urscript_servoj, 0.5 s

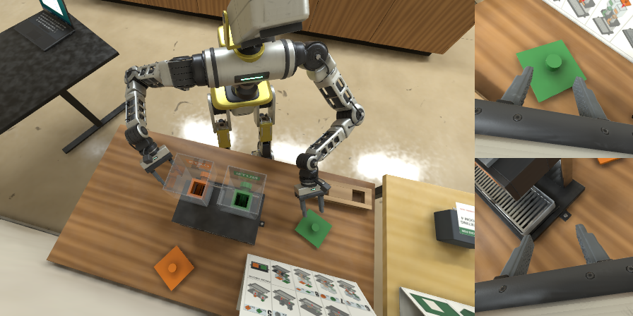R joints -49 44 43 132 79 -57 -28, 321 -354 118, 61 35 -71, 50 -87 0, 62. L joints 38 40 -61 108 4 -71 70, 540 180 75, 79 7 -61, 9 -100 0, 59. Torso joints 367. Base. Camera 619 -130 933, -38 6 -92, 16 99 -1
servoj([-0.8548, 0.7762, 0.7536, 2.3040, 1.3811, -0.9979, -0.4949]) # right
rq_move(110) # right
servoj([0.6705, 0.6955, -1.0666, 1.8925, 0.0677, -1.2348, 1.2182]) # left
rq_move(118) # left
set_torso([0.367])
set_base([0.000, 0.000, 0.0000])

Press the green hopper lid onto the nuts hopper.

servoj([0.6941, 0.6083, -1.0685, 1.6450, 0.0661, -1.0745, 1.1875]) # left
set_base([0.000, 0.000, -0.0001])
